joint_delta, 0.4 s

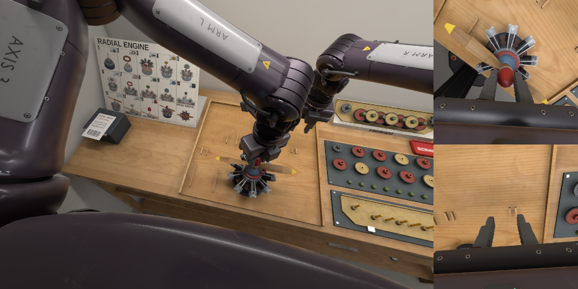R joints 105 23 -127 76 -63 21 -37, 576 -178 121, 0 0 -100, 1 -100 0, 37. L joints 119 1 -118 105 -56 21 50, 390 -41 169, 0 0 -100, 60 -80 0, 26. Torso joints 772. Base. Head 13 58. Camera 124 15 649, 52 12 -85, 23 -97 0

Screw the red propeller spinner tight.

R500500500499500501499500 L564465437511598537039486 B500500500
